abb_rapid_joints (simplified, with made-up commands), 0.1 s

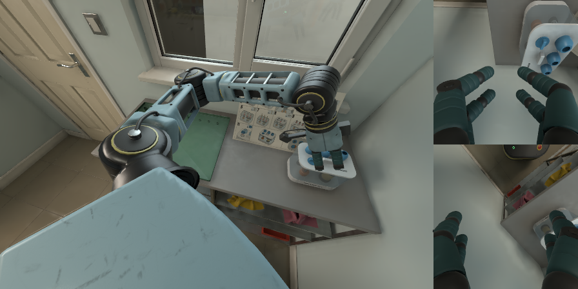R joints -40 134 58 107 -57 88 140, 431 -198 334, 0 0 -100, 0 100 0, 112, tips 19 -66 131, 19 66 131, -19 66 131, -19 -66 131. L joints 78 47 -67 121 -101 75 110, 466 56 266, 33 -43 -84, 78 62 -1, 30, tips 18 23 131, 19 -23 131, -19 -23 131, -19 23 131. Torso joints 753. Base. Head 54 52. Camera 98 61 606, 36 50 -79, 81 -59 0
T_ROB_R: MoveAbsJ [-40.2,133.8,58.1,106.5,-57.2,88.2,140.4], v10, fine, tool0;
T_ROB_R: g_MoveTo 111.7;
T_ROB_R: Set_thumb [18.6,-65.9,131.2];
T_ROB_R: Set_index [18.6,65.7,131.2];
T_ROB_R: Set_middle [-18.6,65.7,131.2];
T_ROB_R: Set_ring [-18.6,-65.7,131.2];
T_ROB_L: MoveAbsJ [77.6,47.4,-66.9,121.0,-101.0,75.0,110.3], v10, fine, tool0;
T_ROB_L: g_MoveTo 30.0;
T_ROB_L: Set_thumb [18.4,23.0,131.1];
T_ROB_L: Set_index [18.6,-23.2,130.9];
T_ROB_L: Set_middle [-18.6,-23.0,131.1];
T_ROB_L: Set_ring [-18.6,23.1,130.8];
Set_torso [752.6];
Set_base [0.0,0.0,0.0];
Set_head [53.9,52.0];

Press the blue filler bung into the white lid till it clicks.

Stop;
